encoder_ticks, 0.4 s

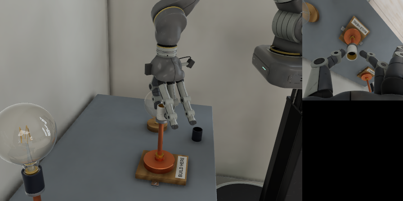R joints -26 32 5 105 -17 49 -98, 524 268 244, 1 0 -100, -47 88 0, 42, tips 0 -34 176, 30 124 158, 0 31 178, -30 125 157. Torso joints 871. Base. Camera 542 1070 656, 2 -90 -44, -100 -4 4
1748,2415,2102,3246,1854,2610,935,42,0,-34,176,30,124,158,0,31,178,-30,125,157,871,0,0,2048

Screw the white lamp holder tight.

1836,2421,2208,3249,1771,2613,482,33,0,-28,176,30,125,157,0,27,178,-30,124,157,871,0,0,2048
